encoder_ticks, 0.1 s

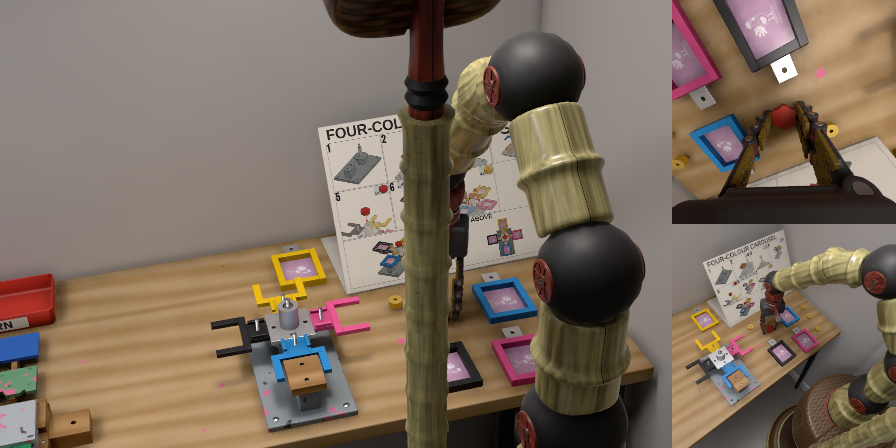R joints -8 0 35 102 0 42 24, 503 69 27, 0 0 -100, 27 96 0, 39. Torso joints 121. Camera -799 341 1059, 84 -7 -54, -11 -99 -5
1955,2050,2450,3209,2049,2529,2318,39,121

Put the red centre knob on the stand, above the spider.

1951,2045,2444,3208,2048,2541,2302,30,121
